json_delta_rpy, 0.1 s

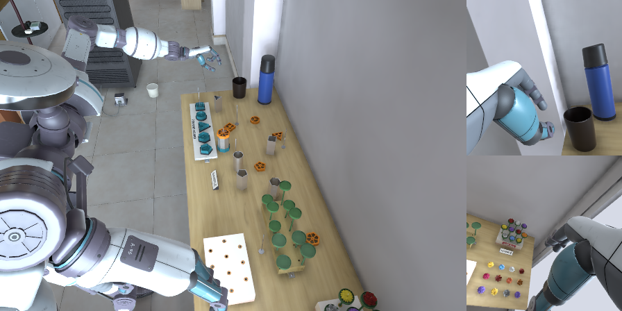R 407 -499 1446, 0 0 -100, 96 -27 0, 119, tips 21 -14 152, 30 130 154, 6 130 155. L 608 867 1029, 61 -9 -79, -74 -41 -53, 13, tips 22 -35 153, 23 -82 154, 9 -54 93. Base. Camera 473 -688 1931, 10 68 -72, 99 -15 0

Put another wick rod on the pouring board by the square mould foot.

{"left": {"position": {"x": 5.7, "y": -6.6, "z": -2.0}, "rotation": {"roll": 0.2, "pitch": 0.5, "yaw": -0.1}}}
